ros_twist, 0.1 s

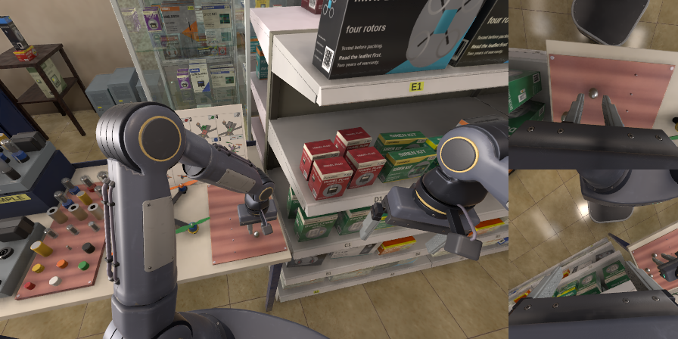R 307 -205 305, 0 0 -100, 0 100 0, 110. L 409 93 46, 0 0 -100, -41 91 0, 31. Base. Camera 51 18 701, 68 16 -72, 23 -97 0

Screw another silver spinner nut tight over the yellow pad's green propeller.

right_twist: {linear: {x: 0.000, y: 0.000, z: 0.000}, angular: {x: 0.00, y: 0.00, z: 0.00}}
right_gripper: {position: 0.110}
left_twist: {linear: {x: 0.000, y: 0.000, z: 0.000}, angular: {x: 0.00, y: 0.00, z: 0.00}}
left_gripper: {position: 0.031}
cmd_vel: {linear: {x: 0.000, y: 0.000}, angular: {z: 0.00}}
